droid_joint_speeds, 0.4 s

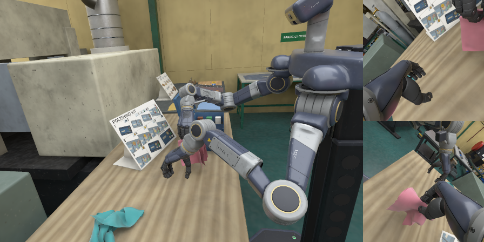R joints 24 66 -60 78 86 -86 -47, 501 -28 173, 0 1 -100, -4 100 1, 0, tips 14 35 124, 22 50 125, 4 51 126, -12 48 122, -28 49 109. L joints 53 56 -75 103 44 -76 23, 525 182 128, 0 0 -100, -96 27 0, 52, tips 15 -13 124, 21 -80 125, 4 -81 125, -12 -81 122, -27 -83 110. Torso joints 596. Base. Camera 363 849 603, 18 -92 -35, -98 -17 -8

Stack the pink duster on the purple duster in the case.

[0.24, -0.02, -0.05, 0.20, 0.04, -0.06, 0.03, 1.00, 0.000, 0.000, 0.000, 0.000, 0.000, 0.000, 0.000, 0.000, 0.000, 0.000, 0.000, 0.000, 0.000, 0.000, 0.000, 0.00, 0.01, 0.00, 0.00, 0.01, 0.00, 0.00, 0.46, 0.000, 0.000, 0.000, 0.000, 0.000, 0.000, 0.000, 0.000, 0.000, 0.000, 0.000, 0.000, 0.000, 0.000, 0.000, -0.002, 0.000, 0.000, 0.000]
